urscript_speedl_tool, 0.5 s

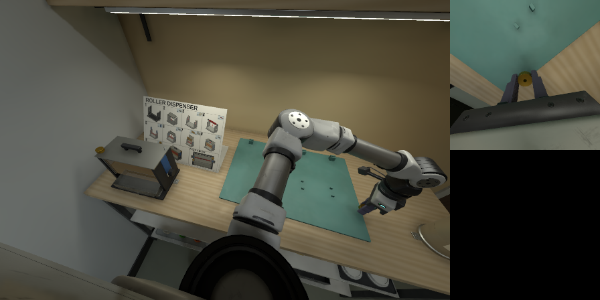R 514 548 230, 0 100 0, 74 0 68, 27. Base. Head 14 46. Camera 604, 0 72 69, 100 0 0

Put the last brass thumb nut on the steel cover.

speedl(in_tool([0.011, -0.006, -0.011, 0.00, 0.00, 0.00]), a=5)
rq_move(254)
set_base([0.000, 0.000, 0.000])
set_head([0.00, 0.00])
